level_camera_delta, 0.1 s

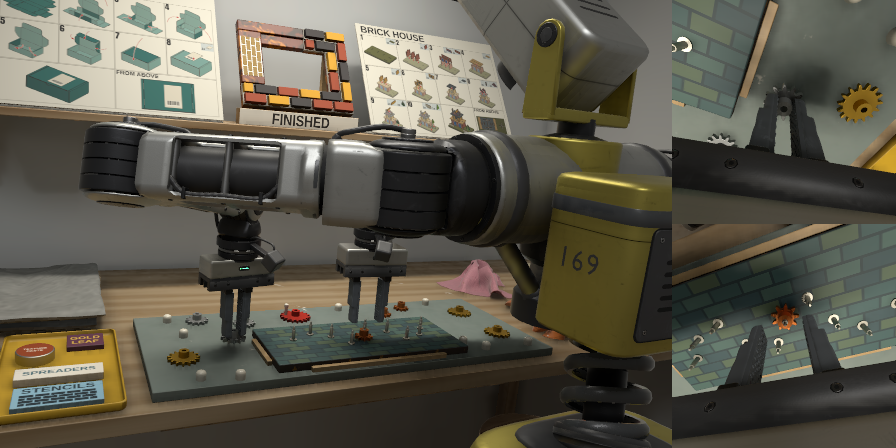R 81 329 944, 0 100 0, -94 0 -34, 37. L -136 351 889, 0 100 0, -83 0 -56, 14. Base. Camera 404, 2 18 98, 100 -9 0

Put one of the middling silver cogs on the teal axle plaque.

R520482509500498500501 L517473502500497500486 B500500500
